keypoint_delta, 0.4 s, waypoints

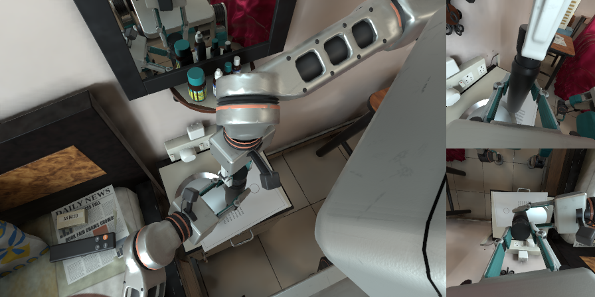R 30 540 202, -1 100 0, -77 0 -64, 45. L 30 648 203, 67 43 61, 68 0 -74, 50. Camera 816, 0 90 43, 100 0 0

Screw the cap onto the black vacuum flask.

R500510500493501494507501506 L500499500493501507506501492
